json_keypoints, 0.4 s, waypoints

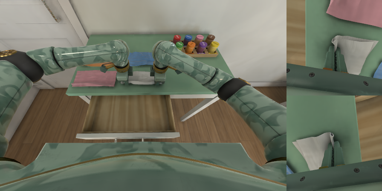R 483 -79 834, 5 0 -100, -100 3 -5, 2. L 488 96 834, 5 0 -100, 100 -2 5, 2. Base. Head 0 62. Camera 157 0 1285, 47 0 -88, 0 -100 0
{"right": {"points": [476.4, -78.9, 954.3, 493.8, -79.7, 835.0, 471.4, -79.1, 833.9]}, "left": {"points": [482.4, 96.2, 953.6, 499.2, 95.5, 834.3, 476.9, 95.9, 833.2]}, "base": [0.0, 0.0, 0.000], "head": [-0.001, 1.081]}

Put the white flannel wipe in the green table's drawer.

{"right": {"points": [480.0, -77.7, 970.7, 496.0, -79.3, 851.3, 476.0, -78.9, 850.3]}, "left": {"points": [485.9, 96.5, 967.9, 503.2, 96.6, 848.7, 482.1, 96.7, 847.5]}}
